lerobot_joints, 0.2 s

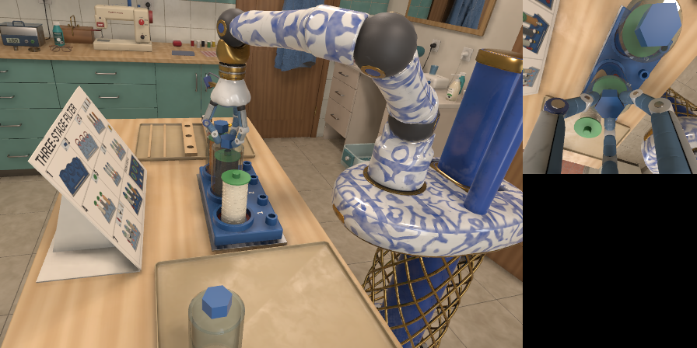R joints -41 57 -91 104 58 83 121, 480 -112 203, 0 0 -100, -100 5 0, 34, tips 0 -25 146, 22 12 146, -21 12 146. Torso joints 592. Base. Camera 648 661 552, -28 -83 -49, -96 27 9
{"j1.pos": -40.8, "j2.pos": 57.3, "j3.pos": -90.8, "j4.pos": 104.3, "j5.pos": 58.2, "j6.pos": 83.0, "j7.pos": 121.3, "grip.pos": 24, "thumb_x.pos": 0.0, "thumb_y.pos": -25.4, "thumb_z.pos": 146.4, "index_x.pos": 22.1, "index_y.pos": 11.7, "index_z.pos": 146.3, "middle_x.pos": -20.7, "middle_y.pos": 11.8, "middle_z.pos": 145.9, "t1.pos": 592.4, "forward.pos": 0.0, "left.pos": 0.0, "turn_left.pos": 0.0}

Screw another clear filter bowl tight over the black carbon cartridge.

{"j1.pos": -40.8, "j2.pos": 55.8, "j3.pos": -89.4, "j4.pos": 104.3, "j5.pos": 56.9, "j6.pos": 81.8, "j7.pos": 114.2, "grip.pos": 25, "thumb_x.pos": 0.0, "thumb_y.pos": -26.4, "thumb_z.pos": 146.4, "index_x.pos": 23.0, "index_y.pos": 12.7, "index_z.pos": 146.3, "middle_x.pos": -22.2, "middle_y.pos": 13.3, "middle_z.pos": 145.9, "t1.pos": 592.2, "forward.pos": 0.0, "left.pos": 0.0, "turn_left.pos": 0.0}
